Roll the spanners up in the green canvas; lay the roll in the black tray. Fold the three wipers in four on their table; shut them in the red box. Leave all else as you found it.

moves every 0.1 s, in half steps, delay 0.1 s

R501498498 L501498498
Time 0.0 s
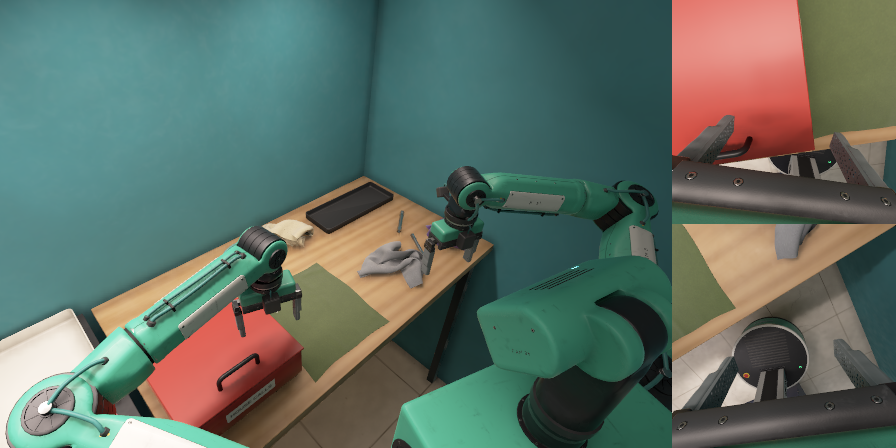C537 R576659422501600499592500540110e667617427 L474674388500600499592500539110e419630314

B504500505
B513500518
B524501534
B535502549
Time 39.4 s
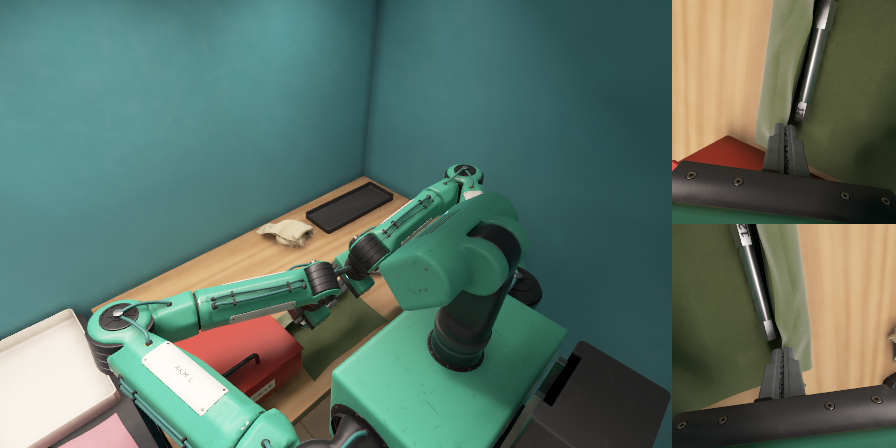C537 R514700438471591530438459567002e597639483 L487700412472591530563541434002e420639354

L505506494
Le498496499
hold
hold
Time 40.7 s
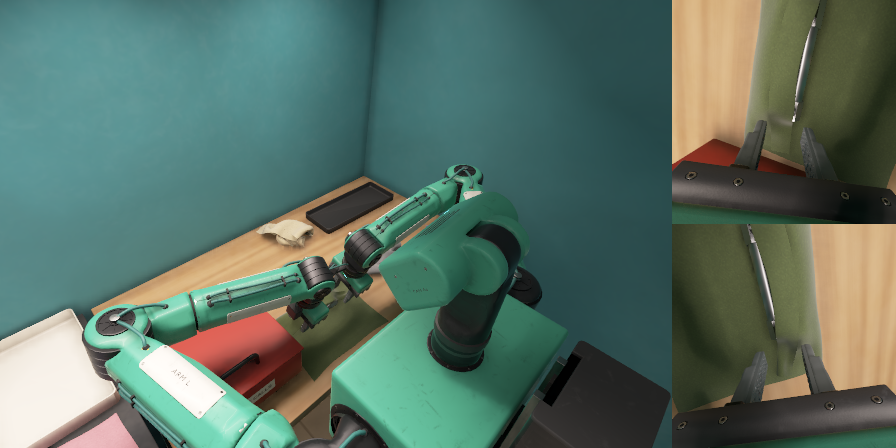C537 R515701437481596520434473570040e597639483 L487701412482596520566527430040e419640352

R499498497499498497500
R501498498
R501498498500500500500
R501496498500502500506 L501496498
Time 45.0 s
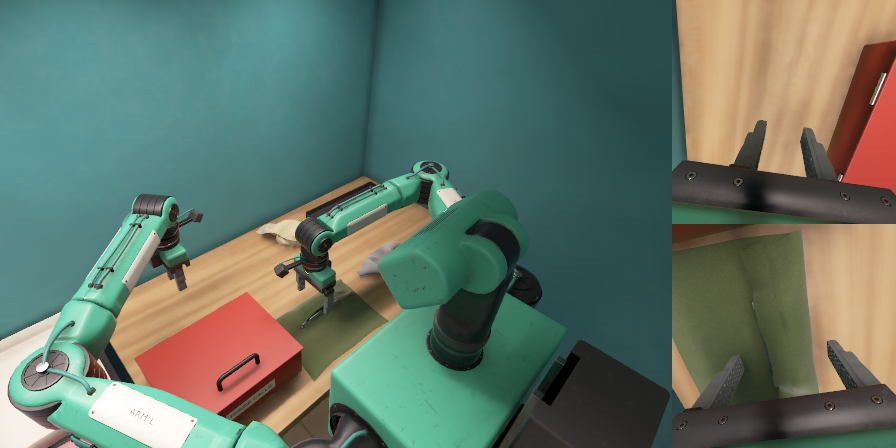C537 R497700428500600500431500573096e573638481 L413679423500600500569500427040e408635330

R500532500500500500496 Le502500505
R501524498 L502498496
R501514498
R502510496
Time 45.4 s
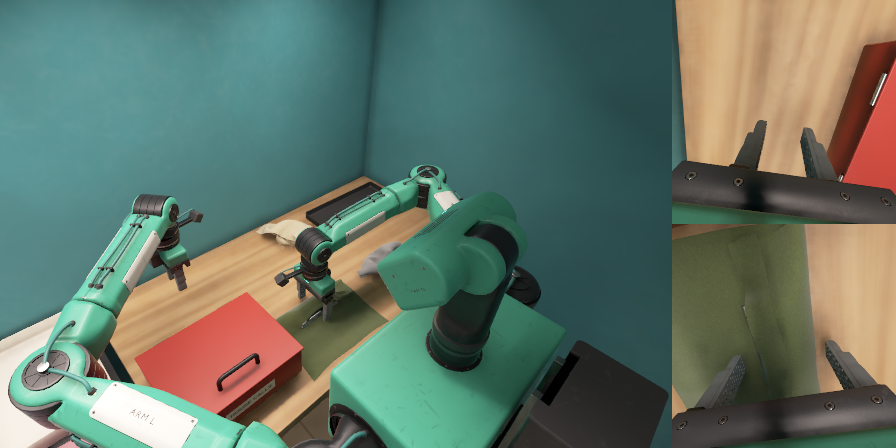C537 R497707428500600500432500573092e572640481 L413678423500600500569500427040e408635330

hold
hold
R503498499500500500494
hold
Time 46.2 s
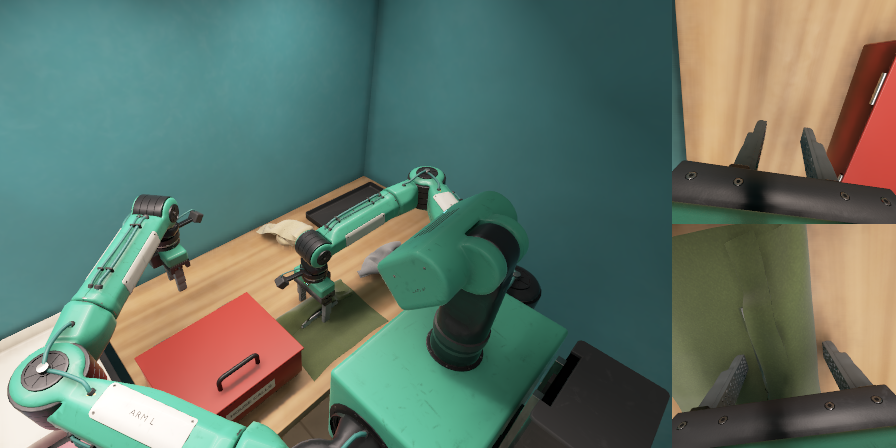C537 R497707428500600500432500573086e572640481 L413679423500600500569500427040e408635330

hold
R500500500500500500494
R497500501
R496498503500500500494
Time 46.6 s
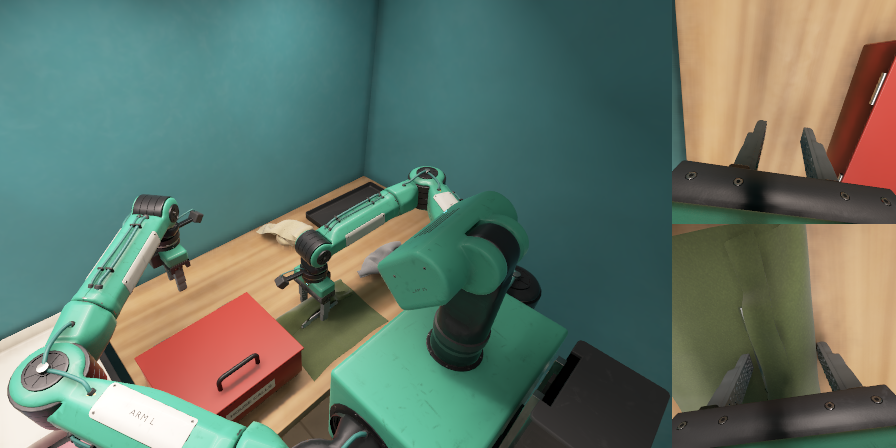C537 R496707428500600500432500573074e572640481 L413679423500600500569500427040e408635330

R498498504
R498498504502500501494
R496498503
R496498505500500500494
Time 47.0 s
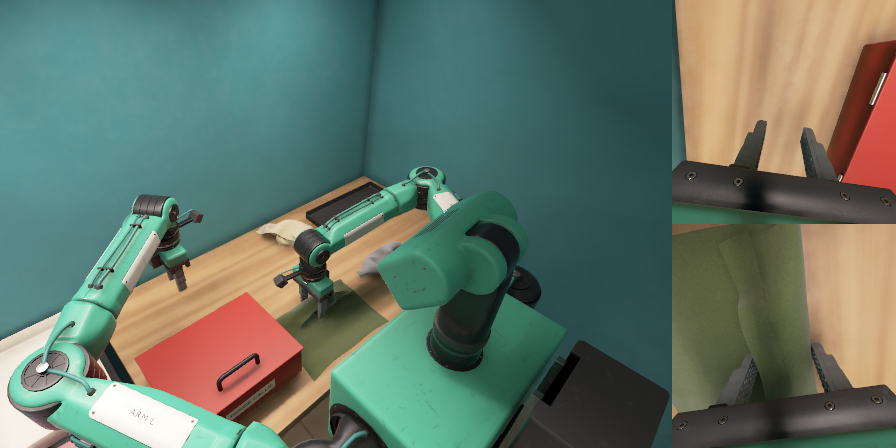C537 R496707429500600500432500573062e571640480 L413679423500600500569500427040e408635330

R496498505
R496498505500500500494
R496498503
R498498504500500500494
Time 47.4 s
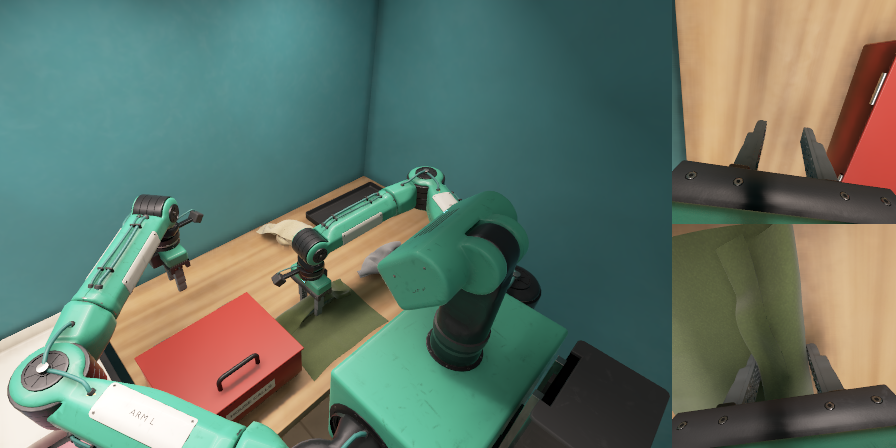C537 R494707431500600500431500573051e571640480 L413679423500600500569500427040e408635330

R498498504
R496498503
R497498501
R500498500500500500494
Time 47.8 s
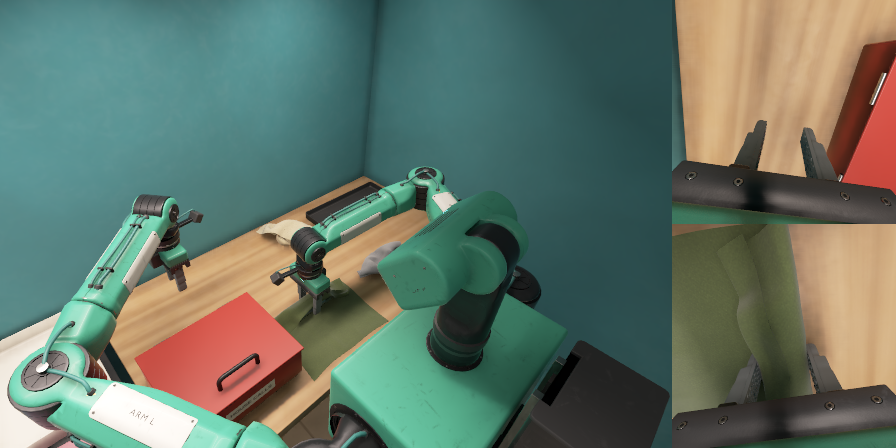C537 R493707431500600500431500573049e571640480 L413679423500600500569500427040e408635330

hold
hold
hold
hold
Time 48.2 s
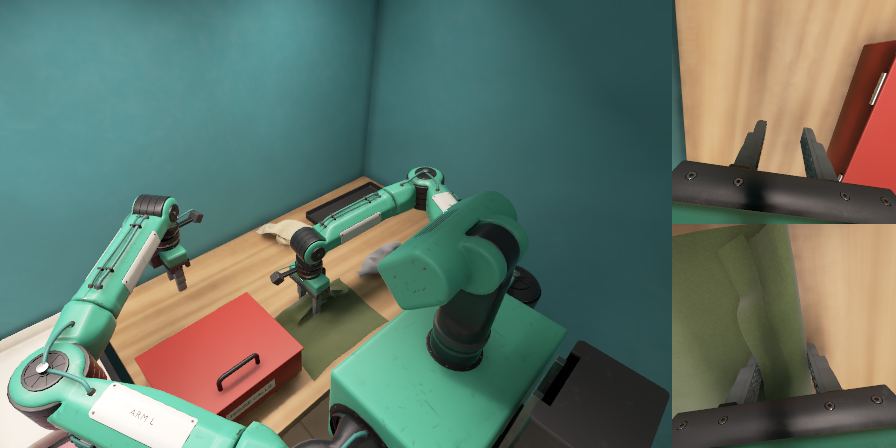C537 R493707431500600500431500573048e571640480 L413679423500600500569500427040e408635330

hold
hold
hold
hold
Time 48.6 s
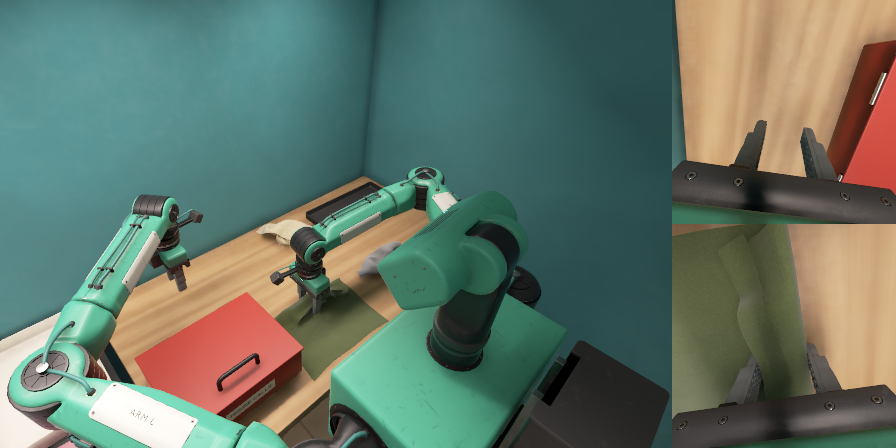C537 R494707431500600500431501573048e571640480 L413679423500600500569500427040e408635330

hold
hold
hold
hold
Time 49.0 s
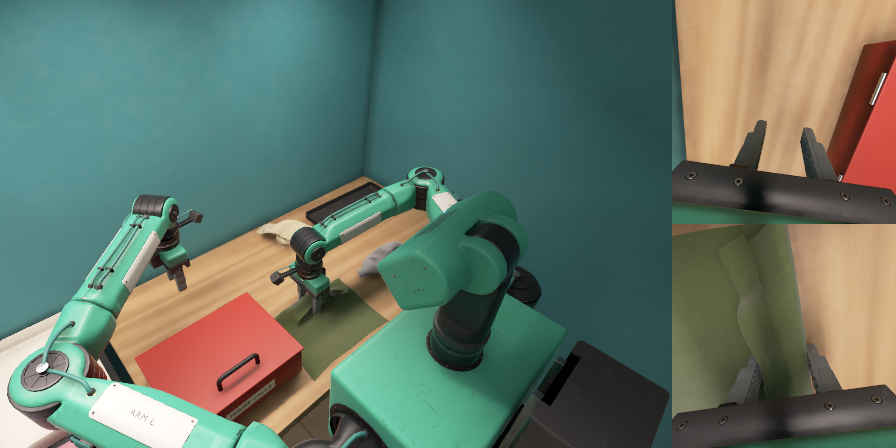C537 R494707431500600500431501573048e571640480 L413679423500600500569500427040e408635330

hold
hold
hold
hold
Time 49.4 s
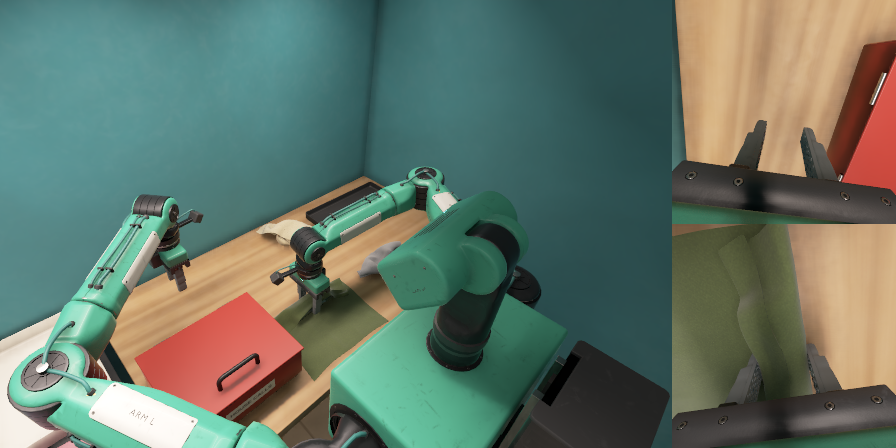C537 R494707431500600500431500573048e571640480 L413679423500600500569500427040e408635330

hold
hold
hold
hold
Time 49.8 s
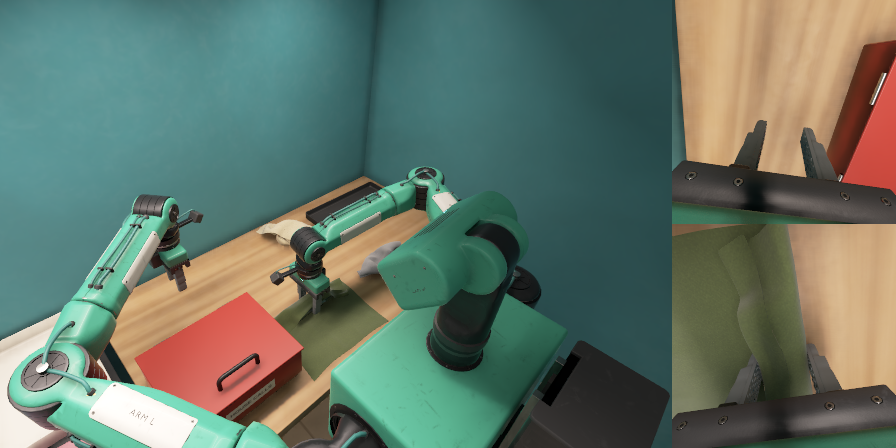C537 R494707431500600500431500573048e571640480 L413679423500600500569500427040e408635330

hold
hold
hold
hold
hold
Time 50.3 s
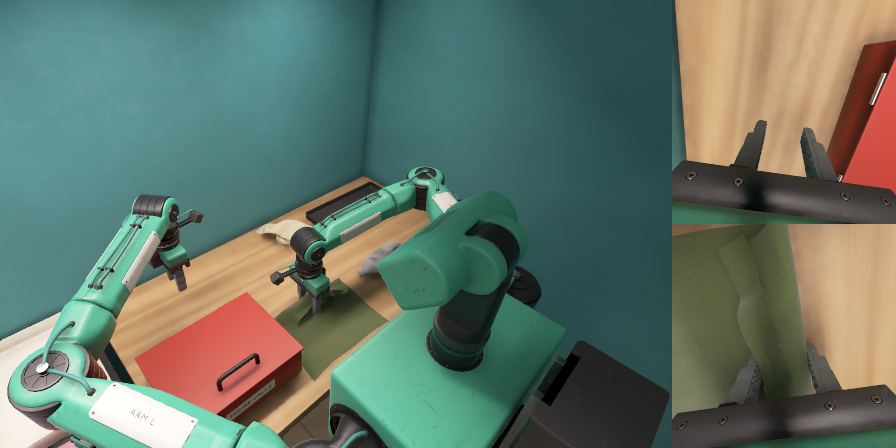C537 R494707431500600500431500573048e571640480 L413679423500600500569500427040e408635330

hold
hold
hold
hold
hold
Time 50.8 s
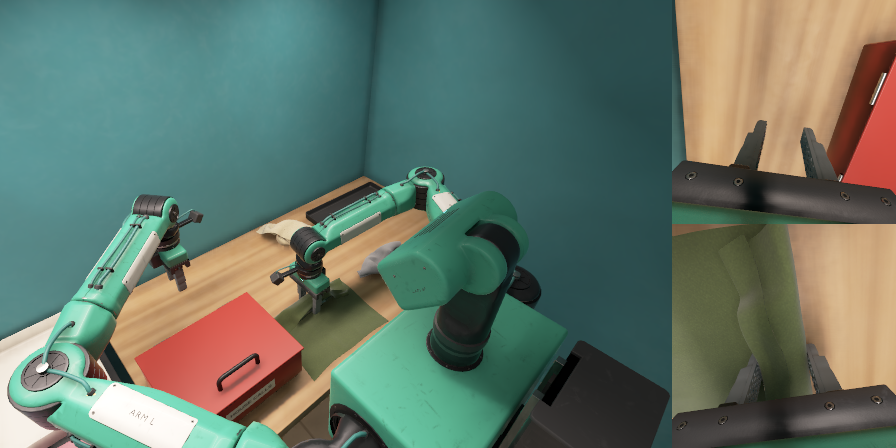C537 R494707431500600500431500573048e571640480 L413679423500600500569500427040e408635330

hold
hold
hold
hold
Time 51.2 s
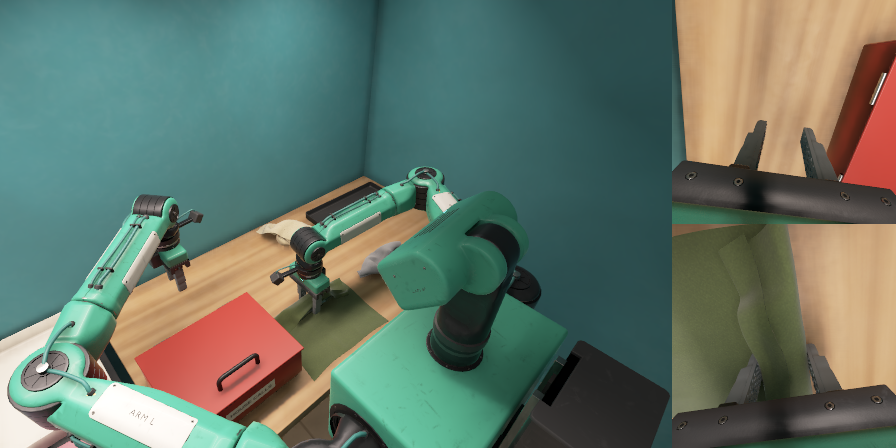C537 R494707431500600500431500573048e571640480 L413679423500600500569500427040e408635330

hold
hold
R500496500506500505500
R499492502512500512500
R496488505518500518500
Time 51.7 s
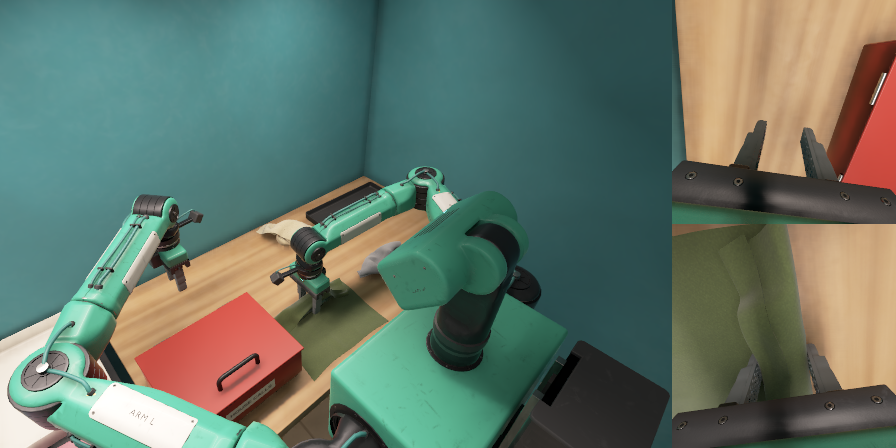C537 R493707432498600503431497573048e572640480 L413679423500600500569500427040e408635330

R495486506523500522500
R495490506526500524494
R494488508526500524500
R494488508526500524494
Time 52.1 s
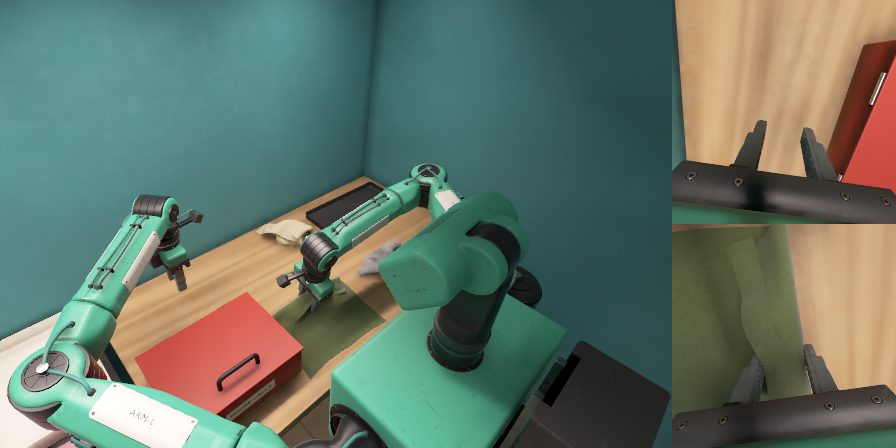C537 R492704433482596519434473570039e572637481 L413679423500600500569500427040e408635330

R492488507526500524500
R489486508525500526494
R488486510525500526500
R489486513526500524494
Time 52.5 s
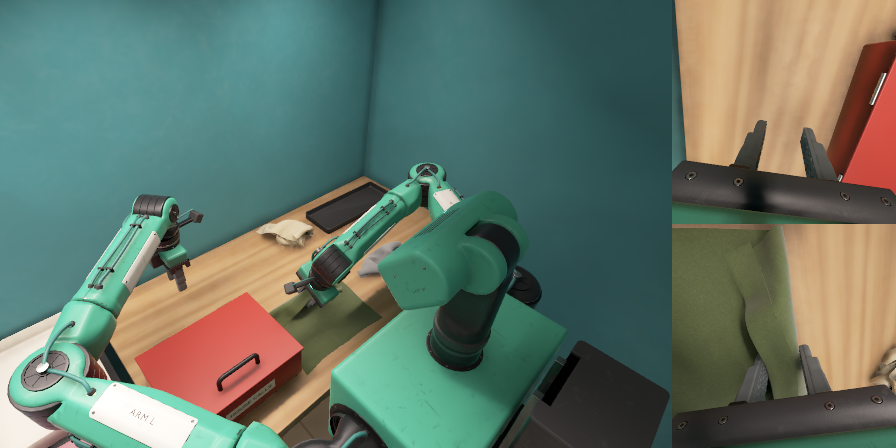C537 R490703435467588535440452564035e572637480 L413679423500600500569500427040e408635330

R490488511524500523500
R490490511524500523500
R491492509526500524500
R491492509526500524500e482512496
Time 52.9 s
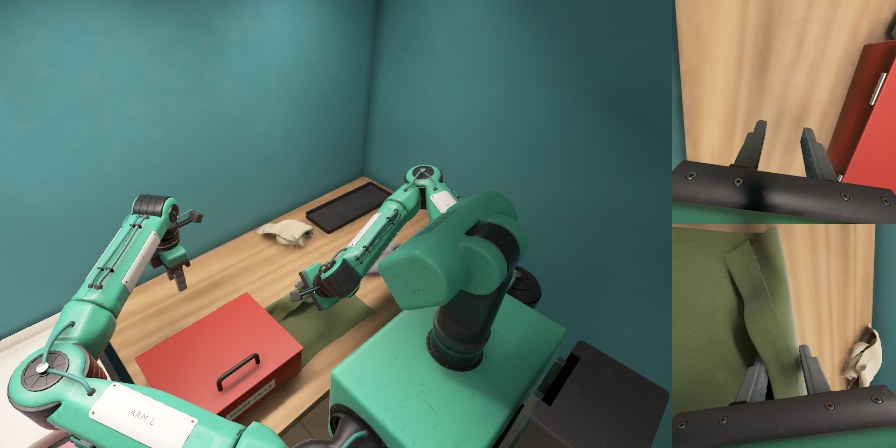C537 R487701438451571552452429551035e569640480 L413679423500600500569500427040e408635330

R491490509526500524500e480510495
R491490509526500524500e480516495
R492492507525500526500e482518496 Le502500505
R495494506523500522500
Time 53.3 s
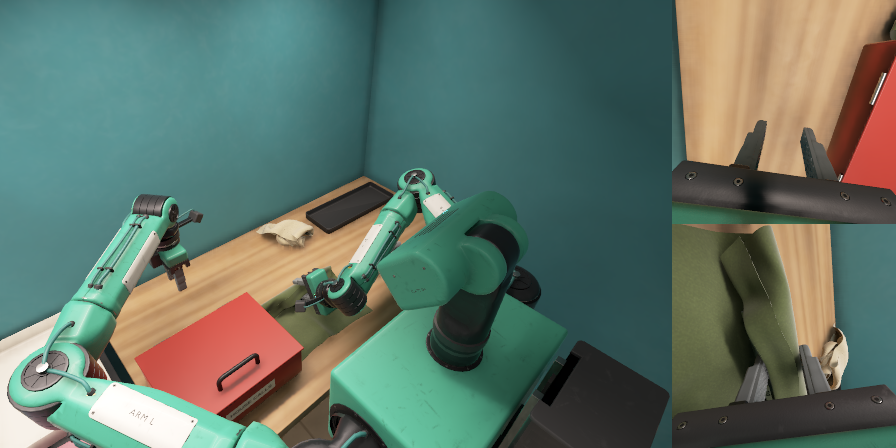C537 R485699440441550563466413536035e565643479 L413679423500600500569500427040e408635330

R496492505520500519500
R496494503515500514500
R499498502511500510500
R502498501506500505500
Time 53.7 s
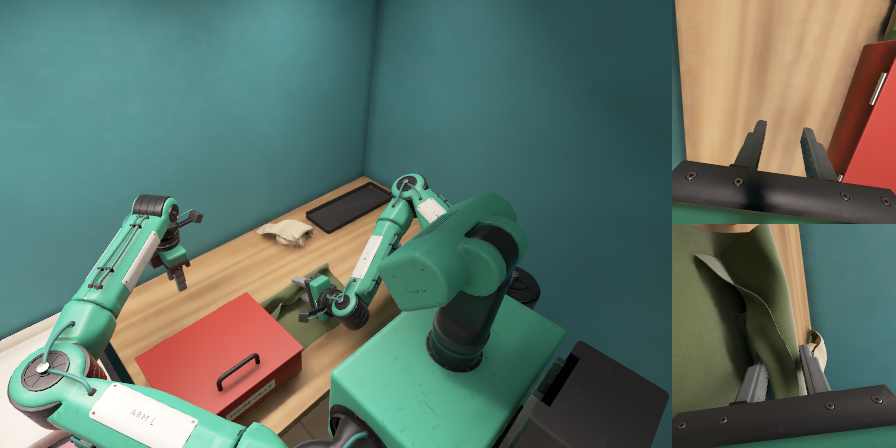C537 R484698442436534568476406525035e562646478 L413679423500600500569500427040e408635330

hold
R501498498
hold
hold
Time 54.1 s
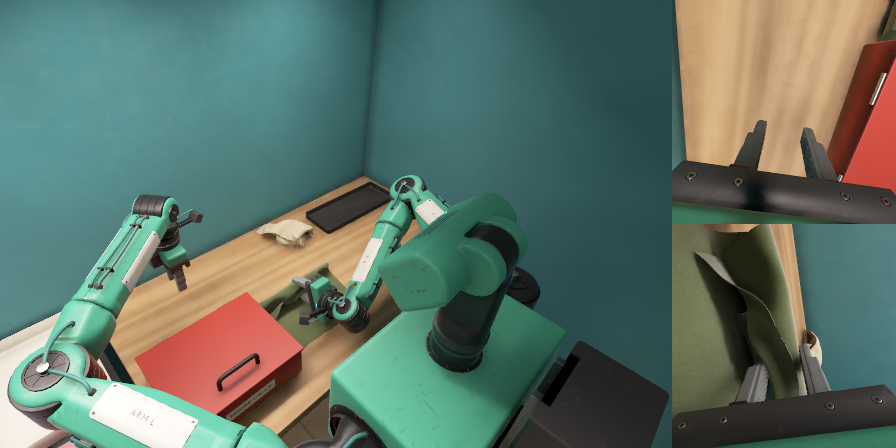C537 R484698442435531569479405522035e562646478 L413679423500600500569500427040e408635330

hold
hold
R508498493495500497500
R512500488491500491500
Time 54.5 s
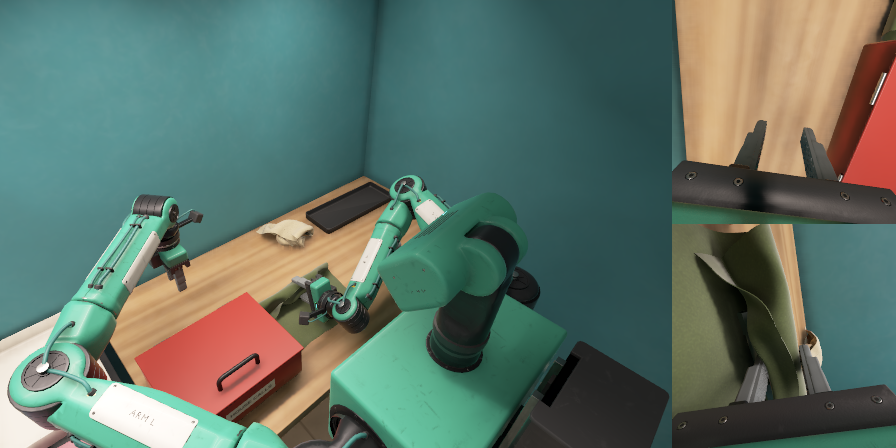C537 R484698442435532569478405523035e562646478 L413679423500600500569500427040e408635330

R516502486486500487500
R514504485482500482500
R510508489480500481500e515484505 Le502500505
R505508494480500481500
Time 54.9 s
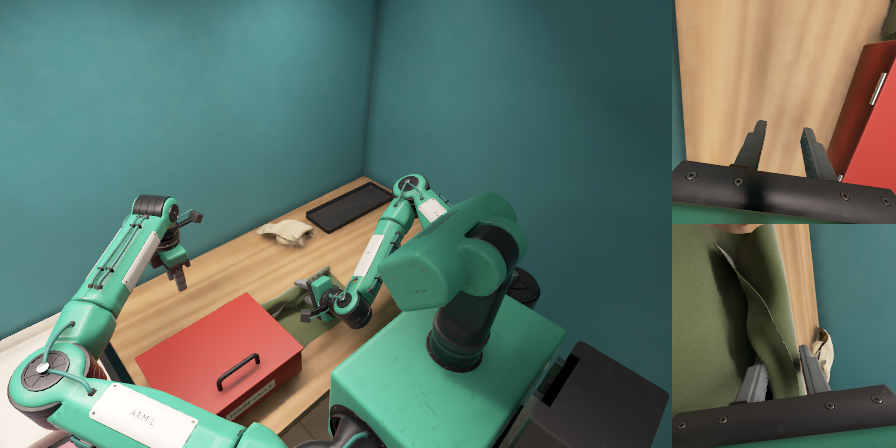C537 R487700439439546565468411533035e565645479 L413679423500600500569500427040e408635330

R504508497482500482500
R503506499483500485500
R503504499487500489500
R501504498493500492510
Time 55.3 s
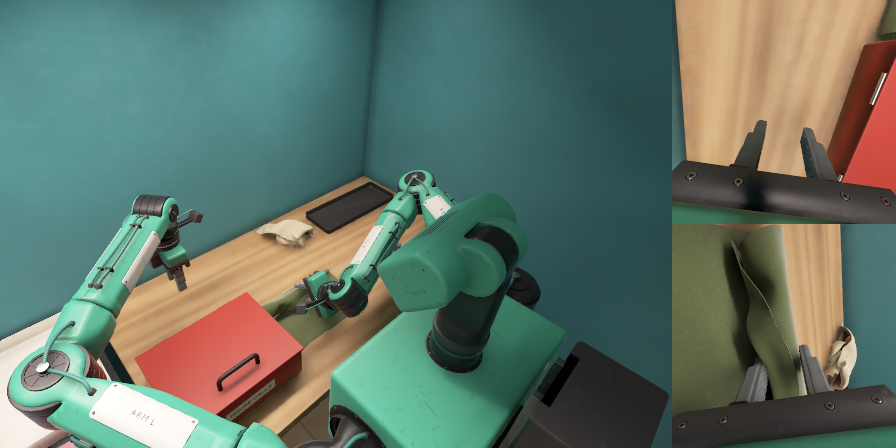C537 R487702439446561557458421545035e568642480 L413679423500600500569500427040e408635330

R499500502495500496500
R496494503495500496506
R496492505
R496492505498500499515
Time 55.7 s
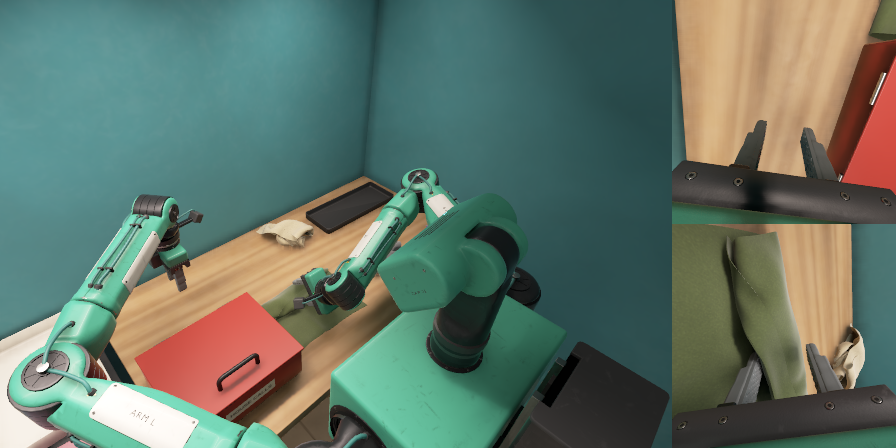C537 R486701439448566555455424548050e569641480 L413679423500600500569500427040e408635330

R496490505498500499500
R498494504497500496500
R504482495493500492500
R512470488487500489508e511470501
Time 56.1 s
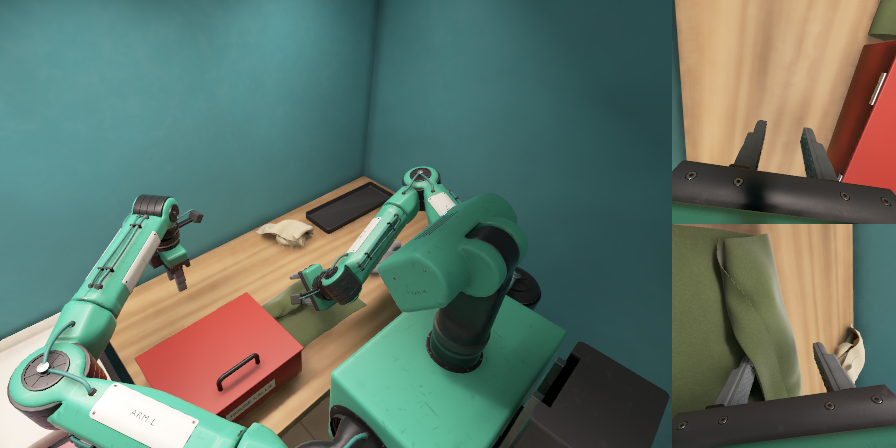C537 R486699440450568554453426549065e570639480 L413679423500600500569500427040e408635330

R514468485480500481500
R513472486476500477505
R510482489473500473500
R508488493471500472506
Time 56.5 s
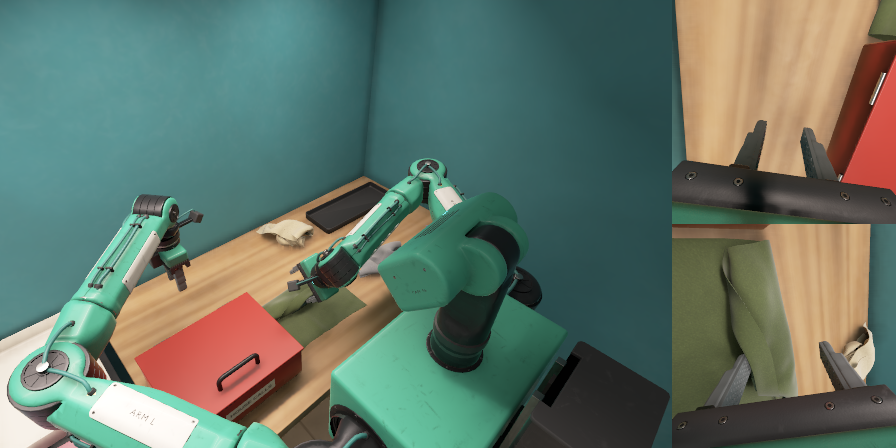C537 R488694437461582542444442559078e573632480 L413679423500600500569500427040e408635330

R508492493470500474500
R508494493472500475504
R506496492476500477500
R505496494479500479500e496498500
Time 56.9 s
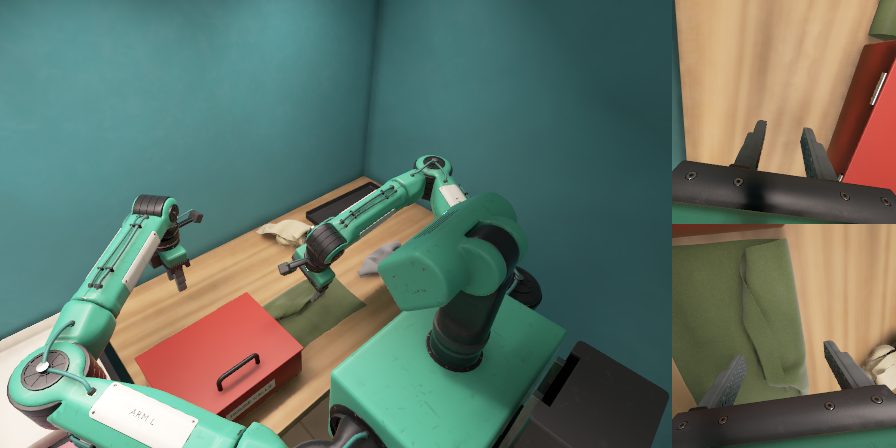C537 R489692436478595523435468569088e573632480 L413679423500600500569500427040e408635330

R504498495484500483500e494498499
R504498495489500490500
R504500495495500496500
hold
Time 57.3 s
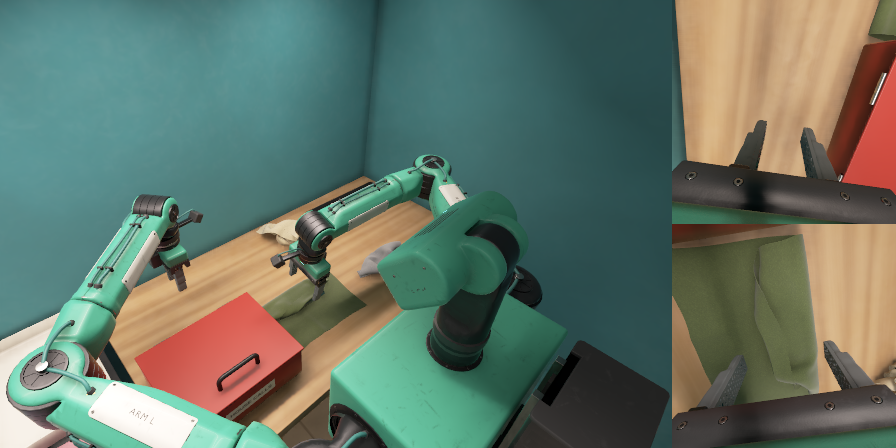C537 R490692435487598513433482572088e573631480 L413679423500600500569500427040e408634329

hold
R501498498500500500500
hold
R500498500498508499500
R499498502498516499494
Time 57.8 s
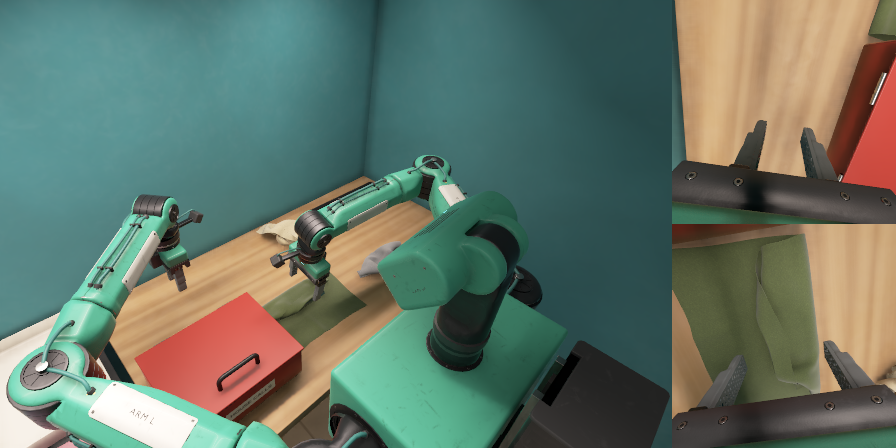C537 R490692435489599512434483573088e572631480 L413679423500600500569500427040e408634329

R496500503496526500500
R496500503496534500494
R496500505494536499494
R495500502494536499494
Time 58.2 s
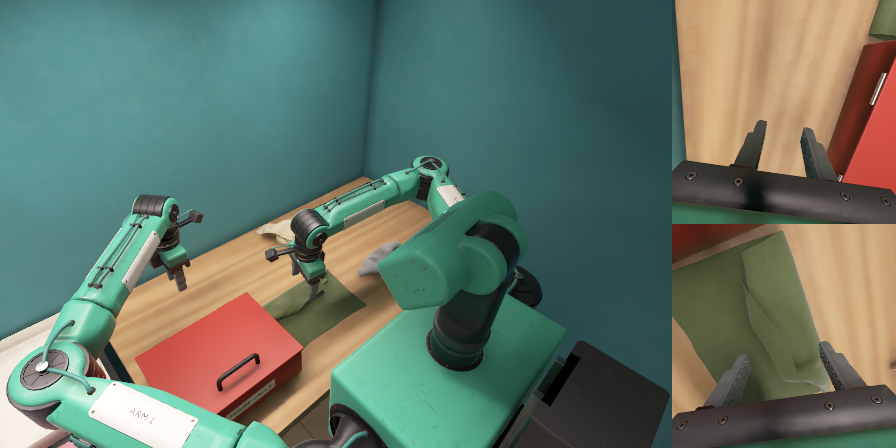C537 R489692436492599511452486587076e571632480 L413679423500600500569500427040e408634329

R495500502494538499494e490500497
R496500503494538499494
R497500501494536499494
R497502501496536500494
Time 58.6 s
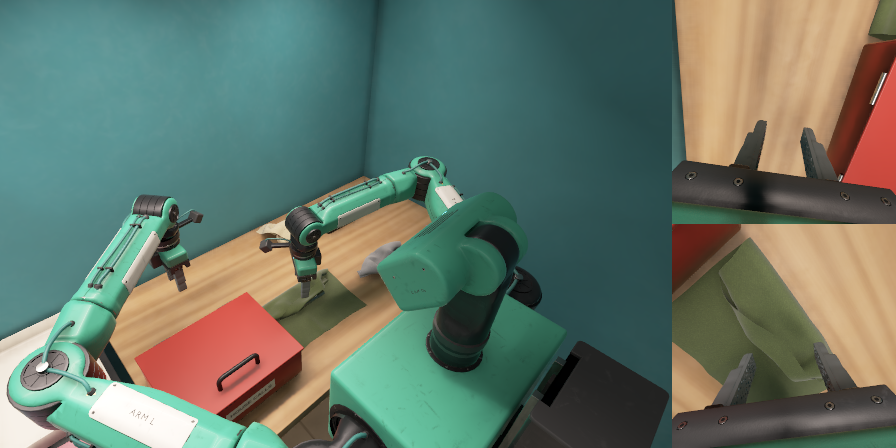C537 R488693437496600508479491597064e570633480 L413679423500600500569500427040e408634330

R497502501496536500494
R496502503494536499494
R496502503494536499494
R497502501494536499494e494504499
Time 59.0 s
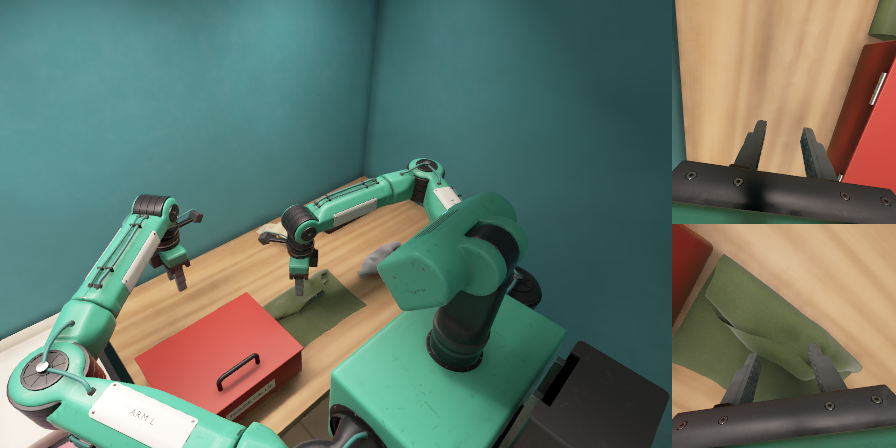C537 R487694438498600505506495600052e569634479 L413679423500600500569500427040e408634330

R498502499494538499494
R498504499494538499494
R497506501496536498494
R497504501496536498494
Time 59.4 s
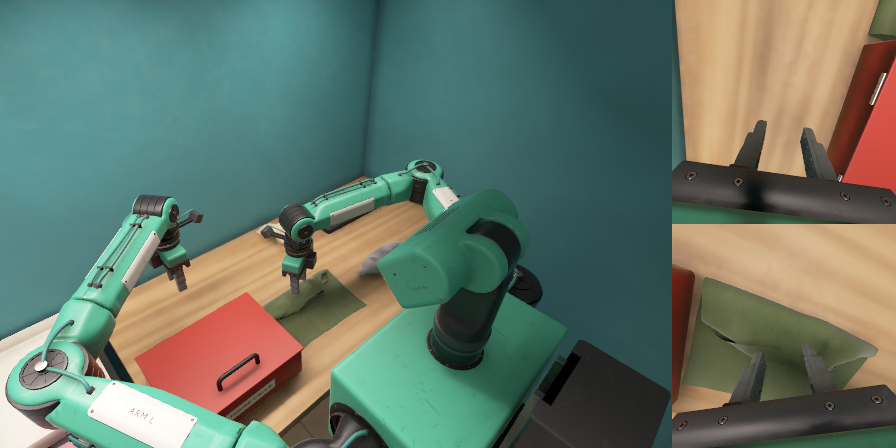C537 R486695438500600501533499594040e568635479 L413679423500600500569500427040e408634329

R497504501497536501500e496502498
R497506501499538502497
R499508502500538500500
R497512501500536500500
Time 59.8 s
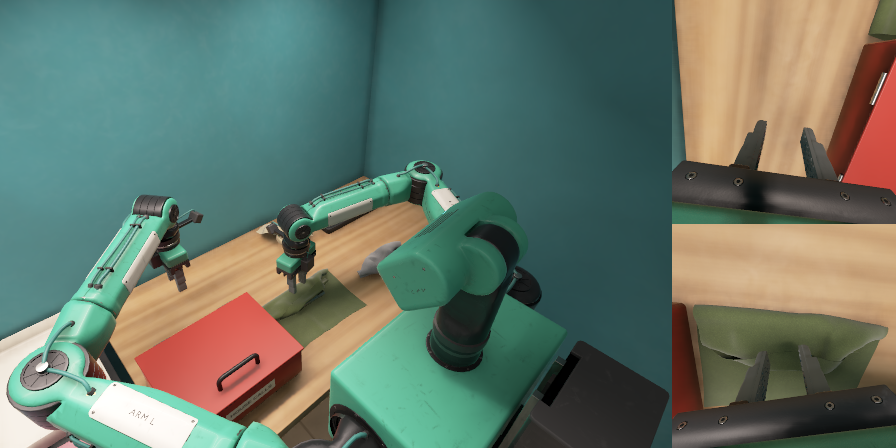C537 R485696438500600500558500581034e568635479 L413679423500600500569500427040e408634329

R499518502500532500500
R500520500500528500500
R501524498502516501500
R501530498e494510499
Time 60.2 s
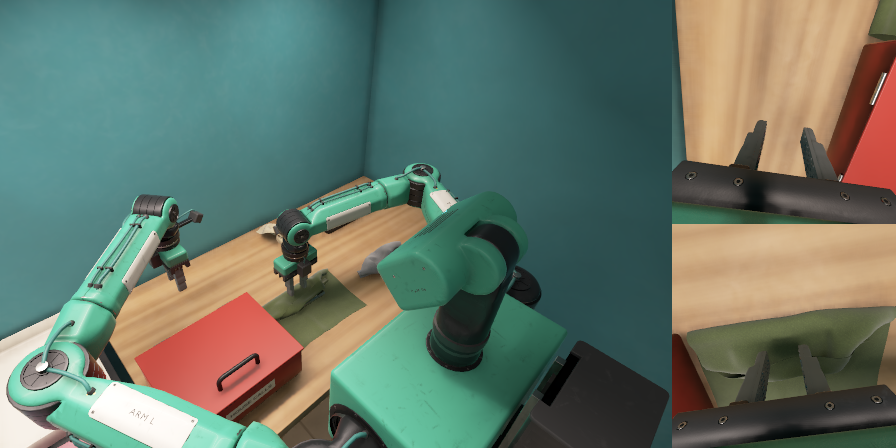C537 R484701439500600500573500569034e567638479 L413679423500600500569500427040e408634329

R503520499
R503506499
hold
R501502498500500500497
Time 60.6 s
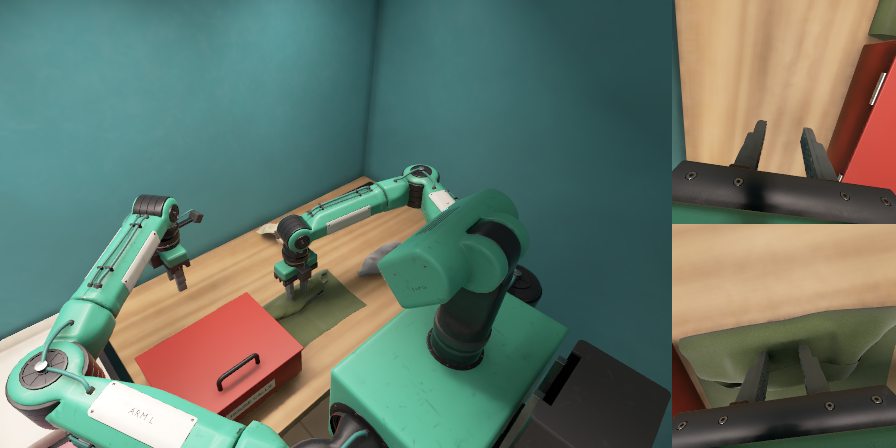C537 R485703439500600500573500568034e567638479 L413679423500600500569500427040e408634329

R501502498500500500494
hold
R503502499500500500497
hold
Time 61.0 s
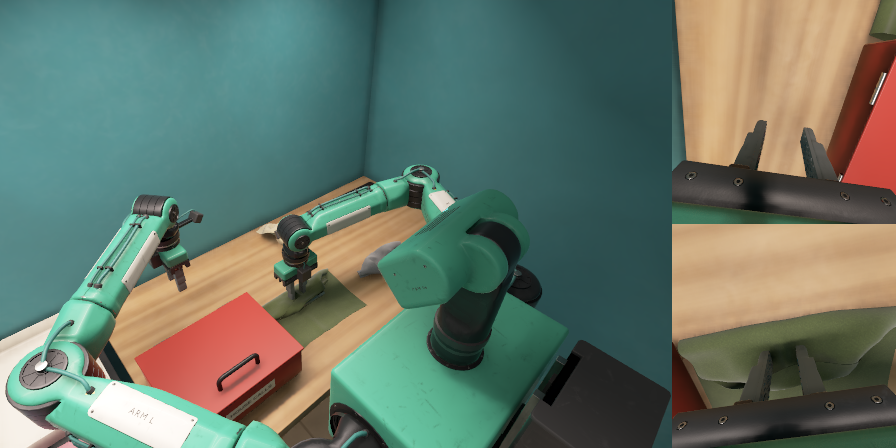C537 R484703438500600500573500568025e567638479 L413679423500600500569500427040e408634329

hold
R503502499500498500496
hold
hold
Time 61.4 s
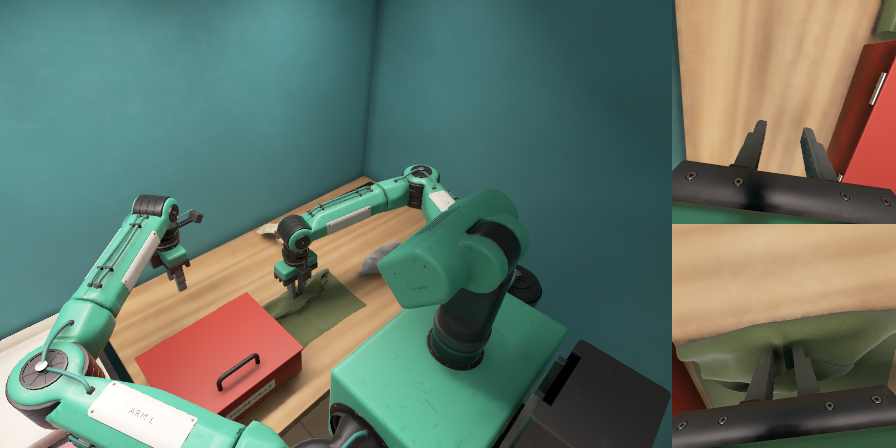C537 R484703438499600500573500569021e567638479 L413679423500600500569500427040e408634329

hold
R503502499499500497494
hold
R503502499500500500500
hold
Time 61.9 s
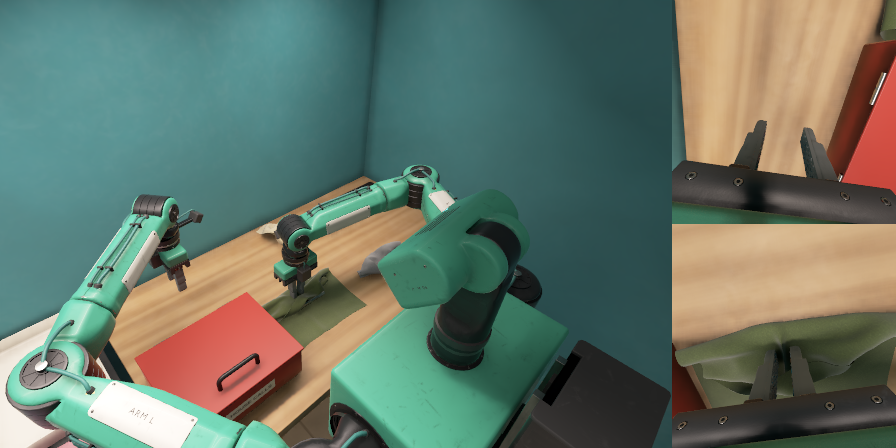C537 R484703438500600500573500569015e567638479 L413679423500600500569500427040e408634329

R503502499500500500495
hold
R503502499500500500497
hold
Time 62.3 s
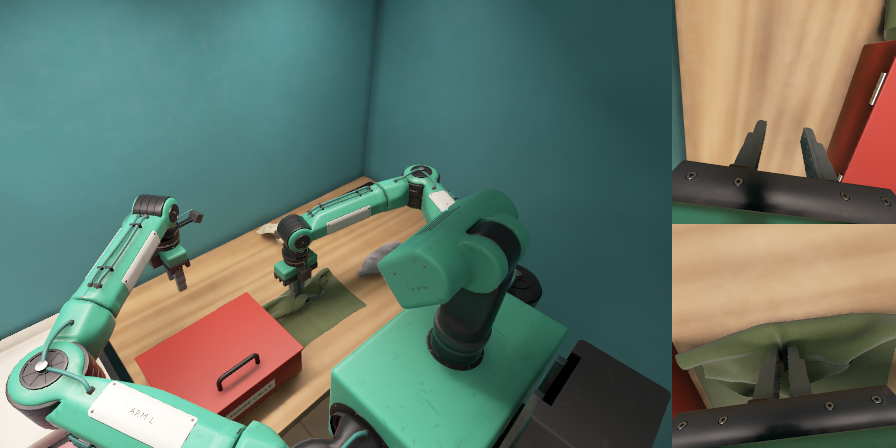C537 R485703438500600500573500568005e567638479 L413679423500600500569500427040e408634329

R503502499500500500497
hold
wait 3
R501502498500500500504
R503496499504500502500
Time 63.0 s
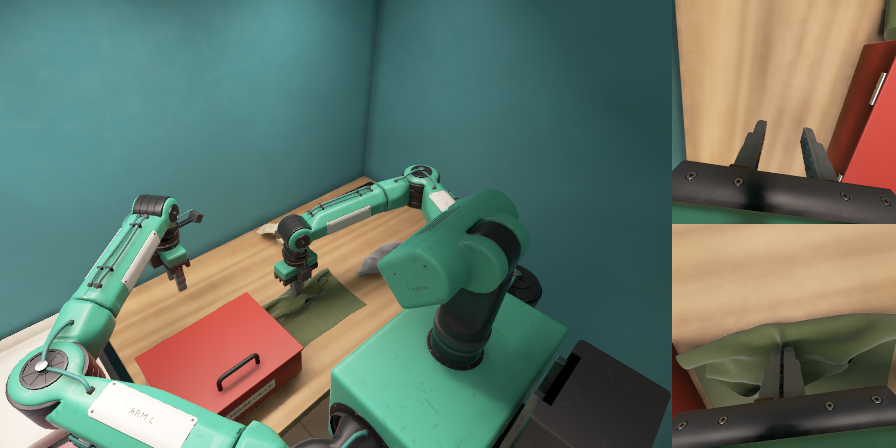C537 R485703438500600500573500568002e567638479 L413679423500600500569500427040e408634329

R504488497508498506500
R505478494512498512500
R506470492518500518500
R509470491523500522500
